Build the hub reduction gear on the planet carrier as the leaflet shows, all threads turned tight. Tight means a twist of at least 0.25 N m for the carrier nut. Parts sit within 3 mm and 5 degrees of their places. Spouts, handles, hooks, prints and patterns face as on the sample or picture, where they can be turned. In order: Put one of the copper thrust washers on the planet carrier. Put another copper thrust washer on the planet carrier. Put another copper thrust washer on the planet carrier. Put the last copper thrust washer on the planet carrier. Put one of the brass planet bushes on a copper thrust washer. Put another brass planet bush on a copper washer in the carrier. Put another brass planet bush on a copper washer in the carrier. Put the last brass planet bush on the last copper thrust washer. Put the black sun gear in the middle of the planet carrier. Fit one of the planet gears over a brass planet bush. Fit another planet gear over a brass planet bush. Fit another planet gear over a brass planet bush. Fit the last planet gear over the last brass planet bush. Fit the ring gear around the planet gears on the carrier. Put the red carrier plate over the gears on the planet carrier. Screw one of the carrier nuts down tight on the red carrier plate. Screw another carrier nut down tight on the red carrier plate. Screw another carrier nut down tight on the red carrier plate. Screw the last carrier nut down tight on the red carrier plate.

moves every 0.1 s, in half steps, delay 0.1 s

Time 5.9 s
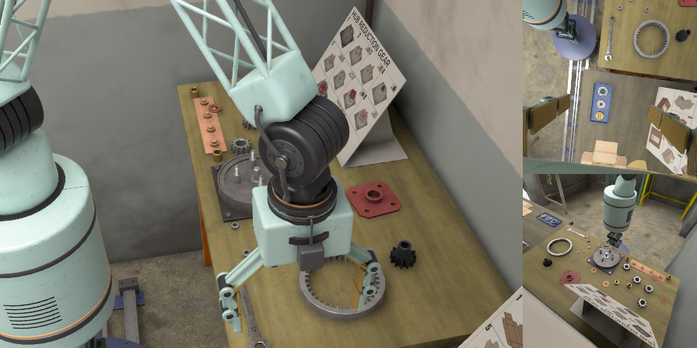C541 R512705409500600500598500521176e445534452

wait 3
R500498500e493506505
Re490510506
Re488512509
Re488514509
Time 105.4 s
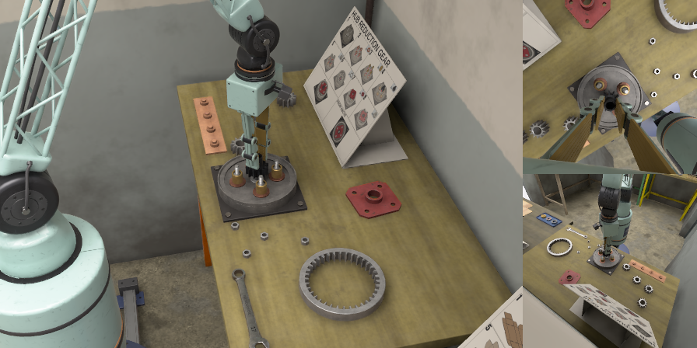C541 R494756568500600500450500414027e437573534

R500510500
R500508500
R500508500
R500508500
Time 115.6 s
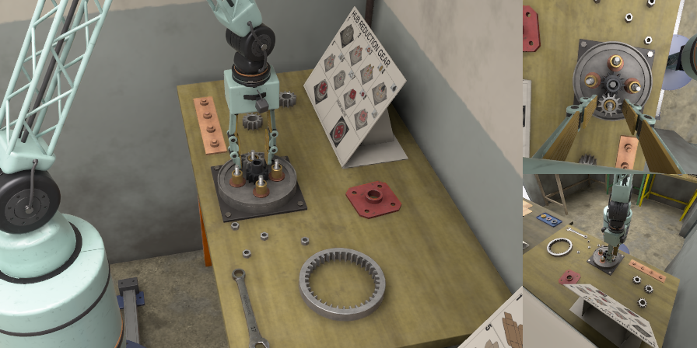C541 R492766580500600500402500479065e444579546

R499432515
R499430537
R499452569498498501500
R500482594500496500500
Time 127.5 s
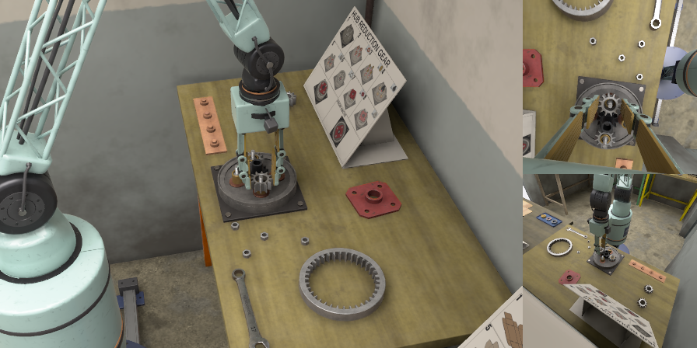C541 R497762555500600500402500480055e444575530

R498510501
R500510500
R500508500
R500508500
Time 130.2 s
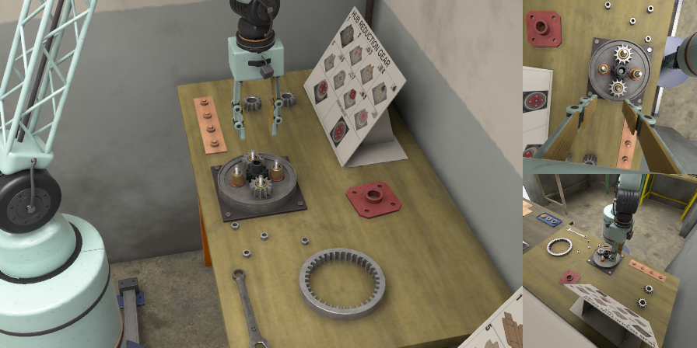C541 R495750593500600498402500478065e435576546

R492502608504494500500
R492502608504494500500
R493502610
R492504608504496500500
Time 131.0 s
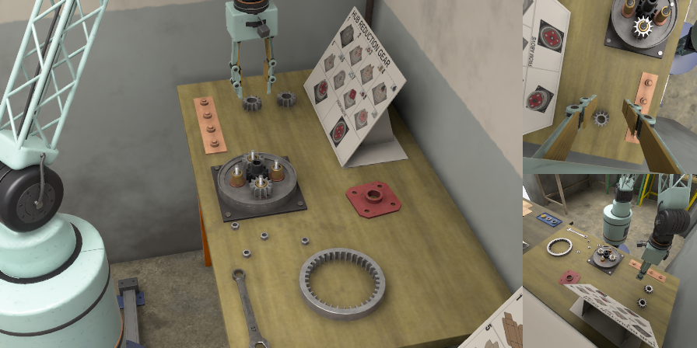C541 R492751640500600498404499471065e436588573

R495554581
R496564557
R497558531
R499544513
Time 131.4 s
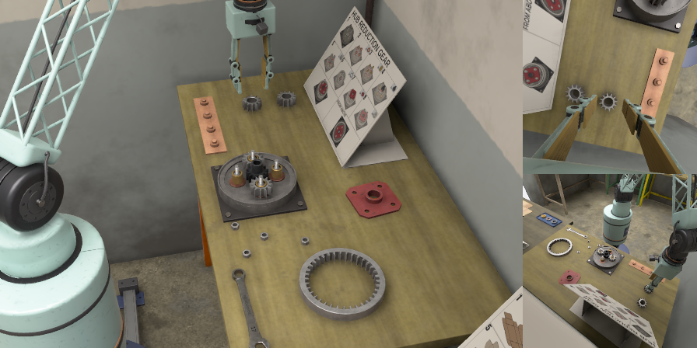C541 R490761657499600498405499470065e439599587

R499524503
hold
R500500500
hold
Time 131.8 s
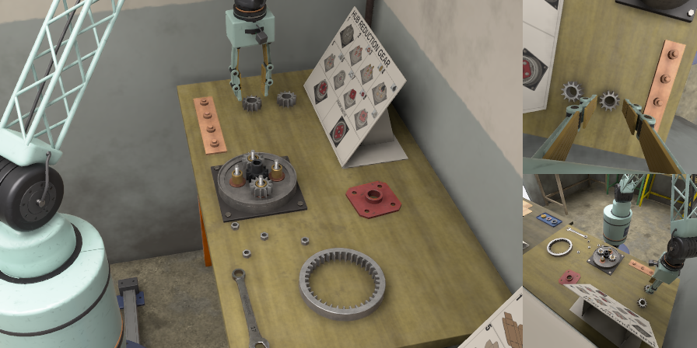C541 R490767659500600499405500470065e440601590

hold
hold
R500514500
R500526500
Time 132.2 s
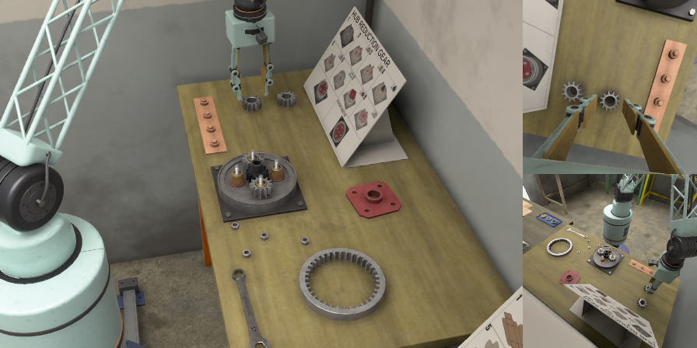C541 R490767659500600500405500470065e440601590

R500532500
R498528501
R500520500
R500512500
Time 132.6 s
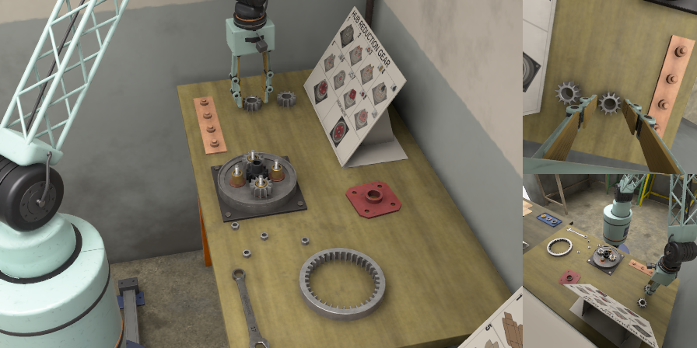C541 R490774659500600499405500470065e442604592

R500504500
hold
hold
R501500502500498500486
hold
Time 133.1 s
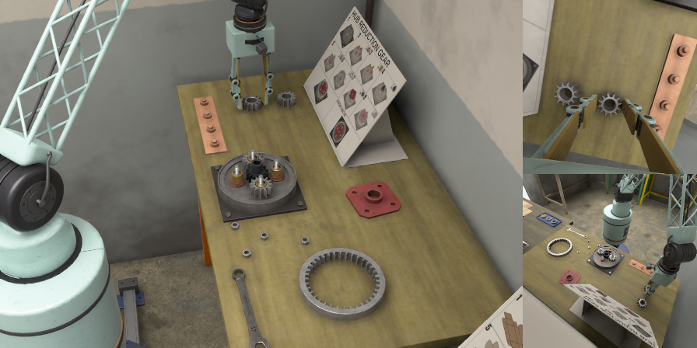C541 R490775659500600500405500470065e443605593

hold
hold
hold
hold
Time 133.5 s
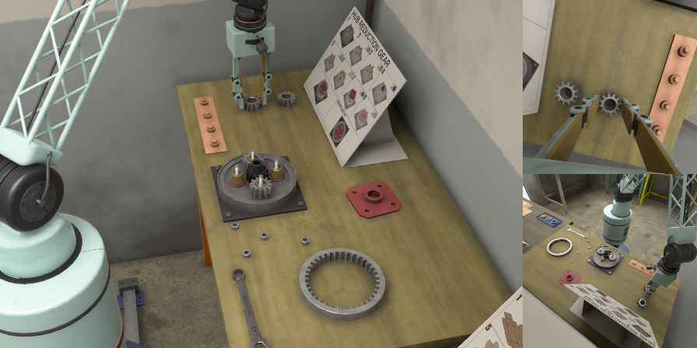C541 R490775659500600500405500469055e443605593

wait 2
R500488500
R500472500
R499446498
R500426496500498500500
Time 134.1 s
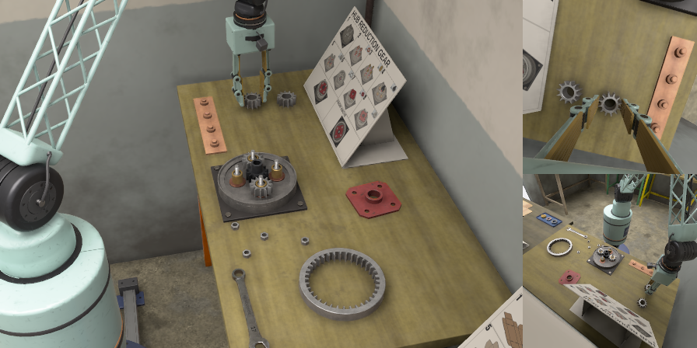C541 R490771659500600500405500469055e442604592

R504414483500492500500
R508416465500484500500
R512434436498476501500
R516456413498466501500
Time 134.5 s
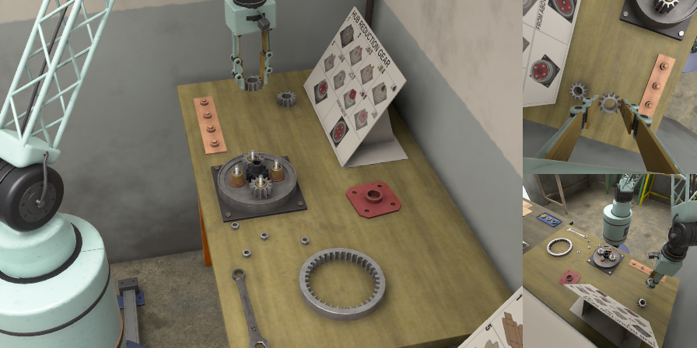C541 R491753653501600501408501461055e437594582

R517476404499454503500
R518486401498446501500
R519494398496440500500
R519498398496434500500
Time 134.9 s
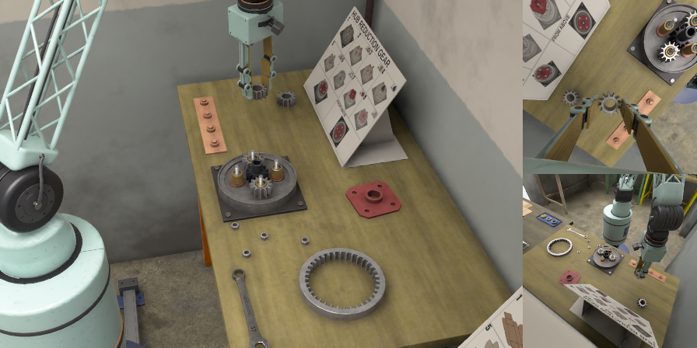C541 R495748632500600502429502430055e436585567

R520500400496434500500
R518500403496436500500
R518500401496438500500
R520500400496438500500
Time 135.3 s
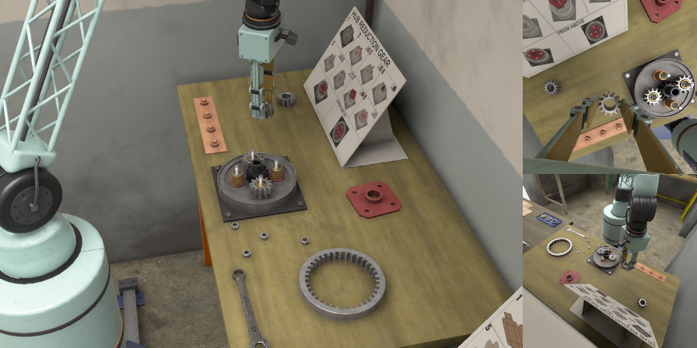C541 R499748610500600502471502404055e437580555

R519498398496446500500
R519500398496454500500
R519500398496464500500
R520502400496474500500
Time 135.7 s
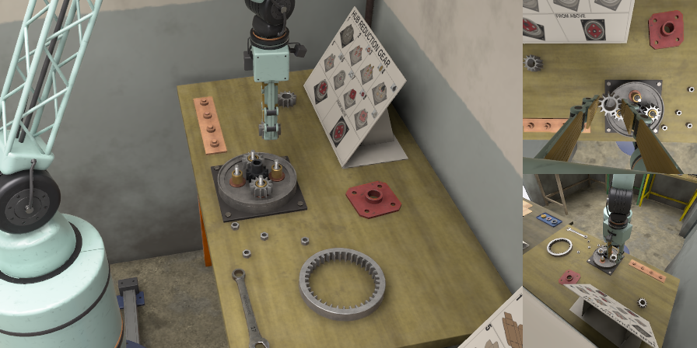C541 R503748588500600502510502401055e439576543

R516516413495486498500
R514530430495494498500
R509536462
R504534488
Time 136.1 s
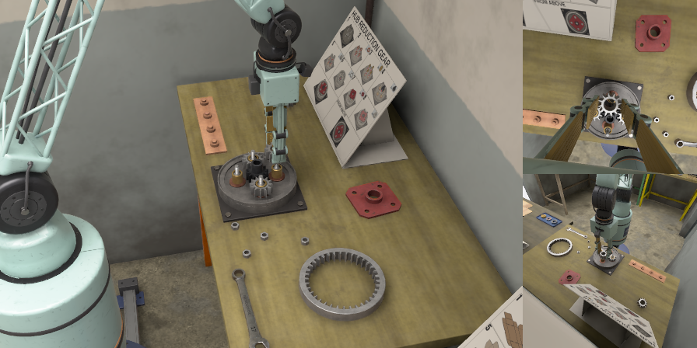C541 R507752571500600502520502402055e442575535

R500524500
hold
hold
hold
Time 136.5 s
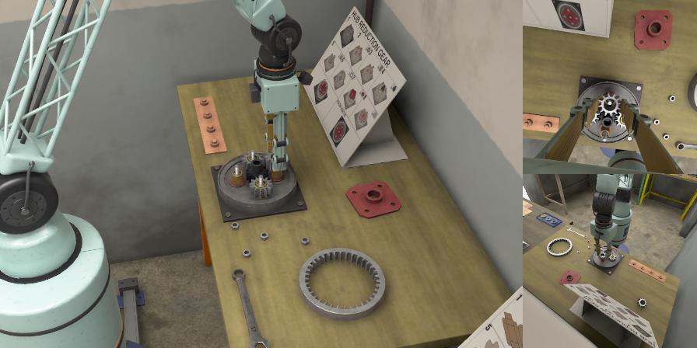C541 R507757570500600500520500402055e445577537

hold
R500502500
R501508502500498500500
R501510502
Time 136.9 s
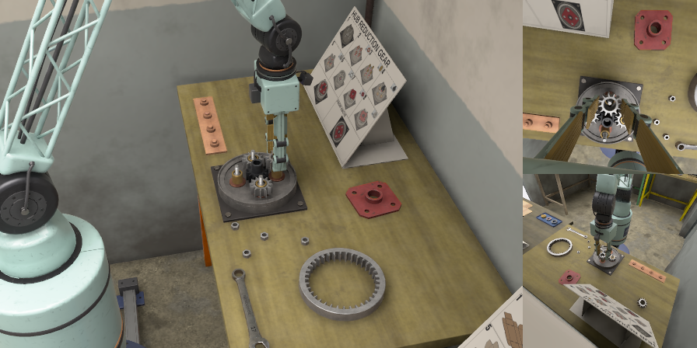C541 R507757570500600500520500402055e445577537

R500510500
R499510498
R500510500
R500508500
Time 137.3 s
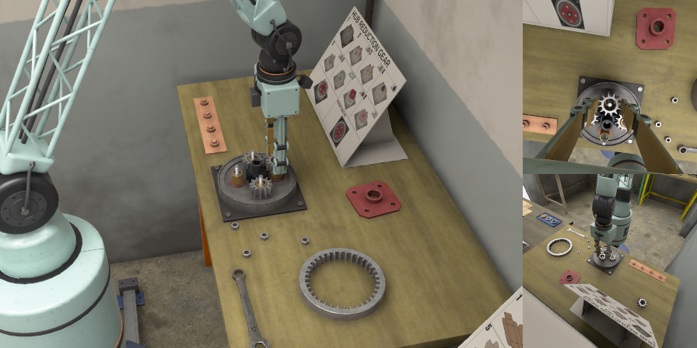C541 R507760570500600500521500402055e447578538

R500508500
R500508500
R500510500
R500510500
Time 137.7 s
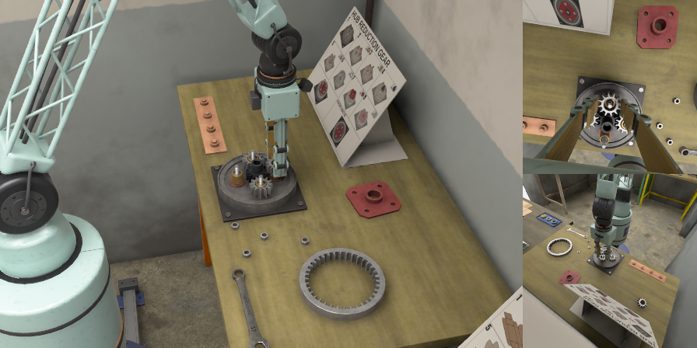C541 R507762570500600500521500402055e448579539

R500510500
R499508498
R500508500
R500510500
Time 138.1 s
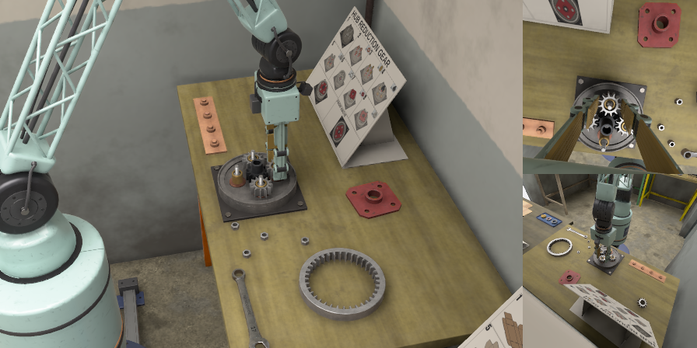C541 R507764570500600500521500402055e450580539

R498510501
hold
R500500500
hold
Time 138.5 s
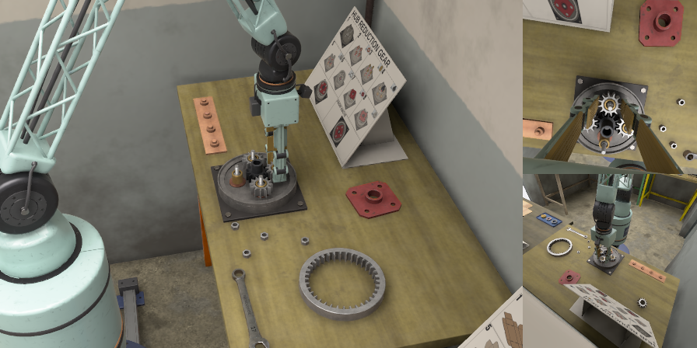C541 R507766570501600500521500402055e451581540

hold
R500502500500500500510
hold
hold
hold
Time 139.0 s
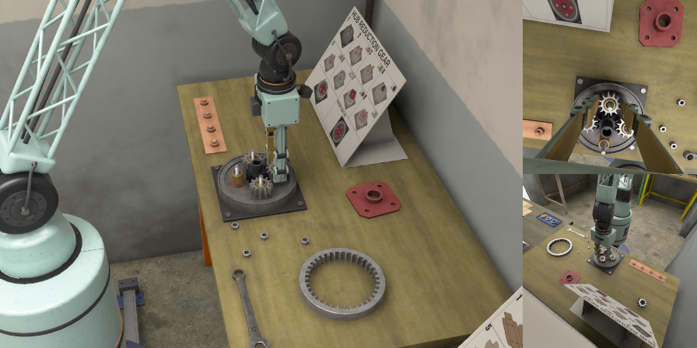C541 R507766570500600500521500402055e451581540

hold
hold
R500476500
R499450503
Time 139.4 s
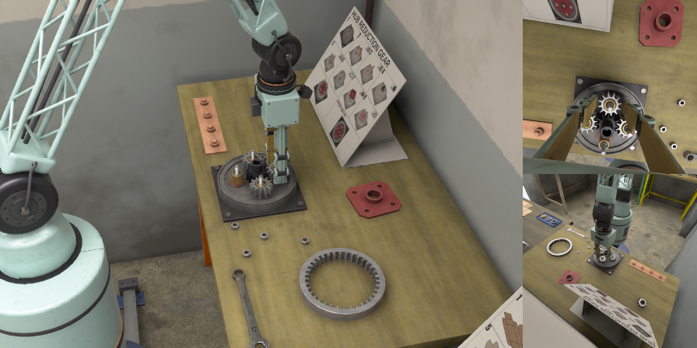C541 R507766570500600500521500402065e452582540

R500430517
R504430539
R508452570
R509482597501496502500
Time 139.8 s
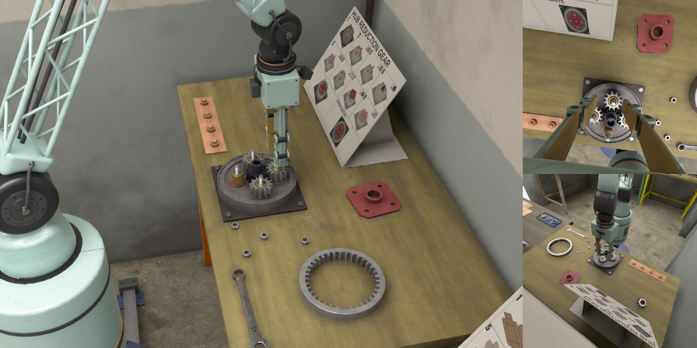C541 R507753574501600500521500402065e443576537

R513502611501494502500
R511502612501494502500
R511502612502494499500
R511502612504492499500
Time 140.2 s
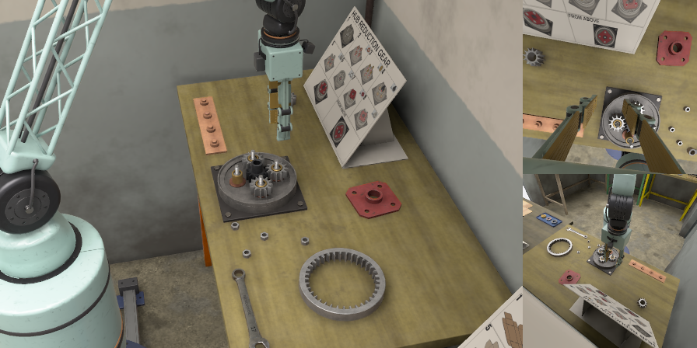C541 R509750597500600499524499403065e444580549

R510502610504490500500
R512504609504490500500
R511502612504488499500
R511502612504488499500
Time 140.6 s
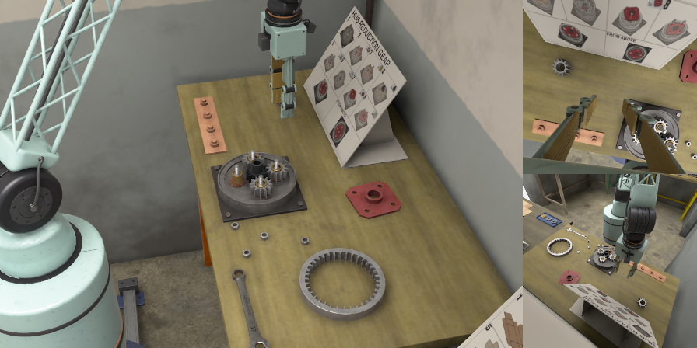C541 R512750620500600498530498405065e446588562

R511506612504490500500
R512512609504492500500
R511522607504494499500
R510534603506494498500
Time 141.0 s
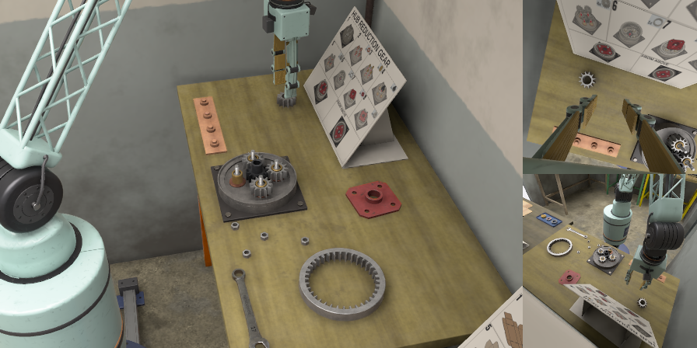C541 R514751644499600498538498407065e449597576

R507552585
R506564560506498498500
R505562535504498499500
R501544513
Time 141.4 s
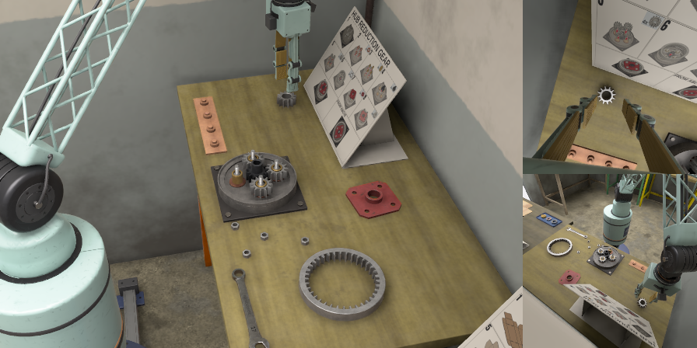C541 R516761662499600498540498408065e453609590

R501524502
hold
hold
hold
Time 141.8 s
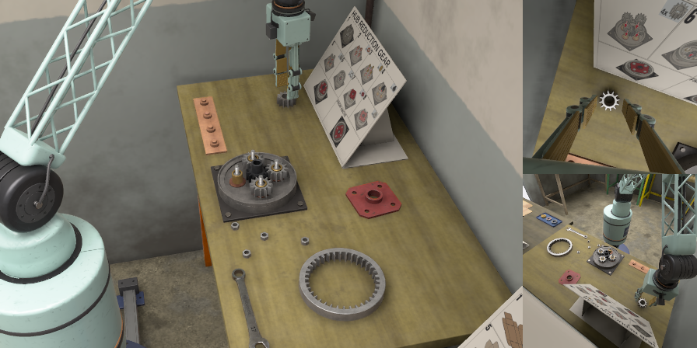C541 R516767664500600499541499409065e455612592

R498514501
R499528503
R501532502
R500526500
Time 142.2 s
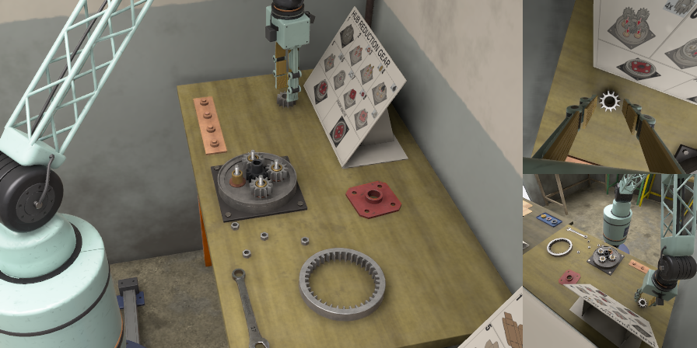C541 R516770664500600500541500409065e455614593

R500520500
R500514500
hold
hold
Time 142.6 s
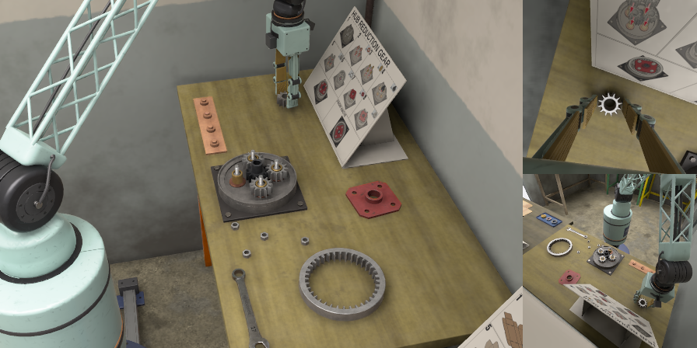C541 R516775664500600499541500409065e457616594

R500500500
hold
R500500500500500500486
hold
hold
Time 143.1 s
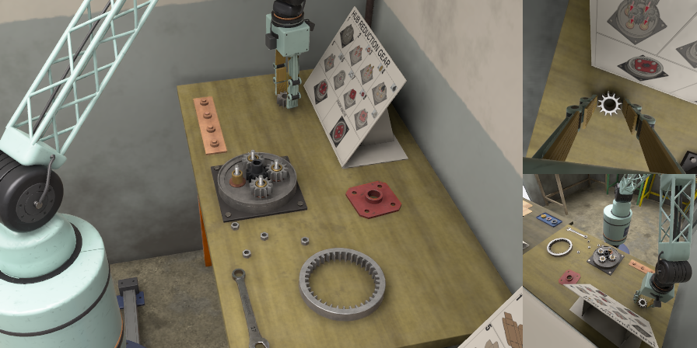C541 R516775664500600500541500409064e456616594

hold
hold
hold
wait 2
R500488500
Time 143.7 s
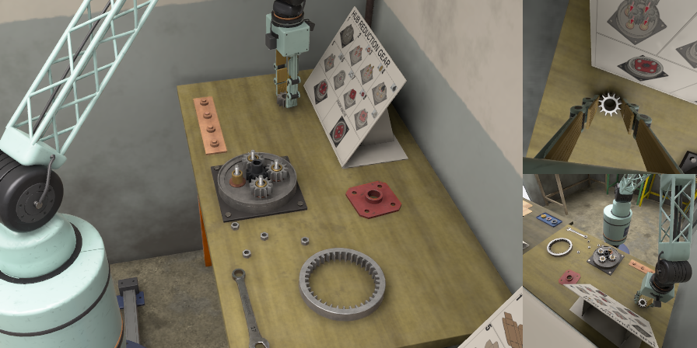C541 R516775664500600500541500409055e456616594

R500472500
R500444500
R499424498
R493412481
